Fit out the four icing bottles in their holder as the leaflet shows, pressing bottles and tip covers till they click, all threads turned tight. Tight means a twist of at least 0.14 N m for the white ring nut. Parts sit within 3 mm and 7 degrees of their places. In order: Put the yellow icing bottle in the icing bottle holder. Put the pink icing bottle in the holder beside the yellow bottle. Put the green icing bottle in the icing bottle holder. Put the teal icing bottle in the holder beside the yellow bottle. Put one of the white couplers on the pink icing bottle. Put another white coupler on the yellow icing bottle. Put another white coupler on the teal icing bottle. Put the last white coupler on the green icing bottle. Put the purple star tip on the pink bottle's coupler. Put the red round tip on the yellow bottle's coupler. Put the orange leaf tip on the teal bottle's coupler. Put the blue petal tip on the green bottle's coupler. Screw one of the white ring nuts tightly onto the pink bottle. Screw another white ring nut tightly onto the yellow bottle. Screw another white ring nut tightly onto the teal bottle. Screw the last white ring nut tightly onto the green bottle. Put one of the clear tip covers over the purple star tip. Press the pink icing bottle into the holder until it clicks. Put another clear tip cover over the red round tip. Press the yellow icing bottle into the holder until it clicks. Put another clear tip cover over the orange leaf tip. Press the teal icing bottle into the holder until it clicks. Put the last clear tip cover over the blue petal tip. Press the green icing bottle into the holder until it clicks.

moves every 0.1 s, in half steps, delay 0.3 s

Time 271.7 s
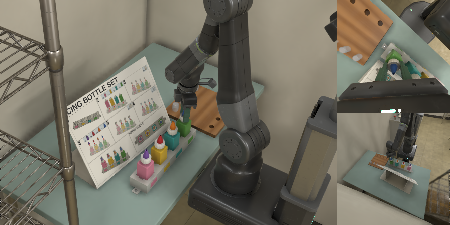C541 R531785568500600500500500400034e548644528

R501500499500602500500
R501500499500604500500
R501500499500604500500
R501500499500602500500
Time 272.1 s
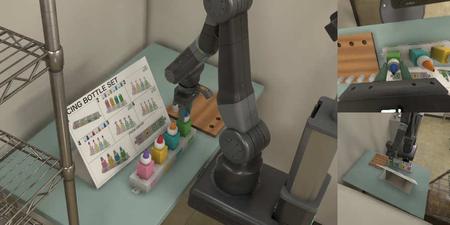C541 R531785568500600500431500427034e548644528

R501500499500602500500
R501500499500604500500
R501500499500604500500
R501500499500602500500
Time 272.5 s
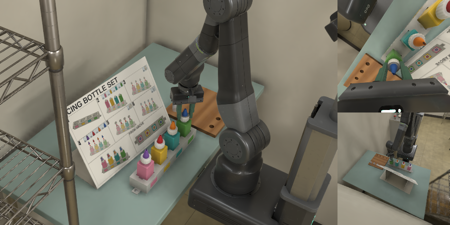C541 R531785568500600500400500496034e548644528

R501500499500602500500
R501500499500602500500
R501500499500604500500
R501500499500604500500
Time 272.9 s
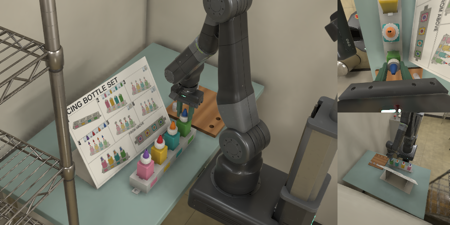C541 R531785568500600500425500566034e547644528

R501500499500602500500
R501500499500602500500
R501500499500600500500
R501500499500582500500
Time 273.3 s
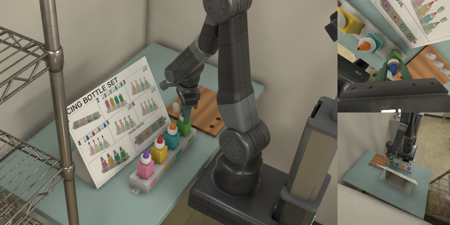C541 R532785568500600500492500600034e547644528

R500500500500558500510
R500500500500532500500
hold
hold
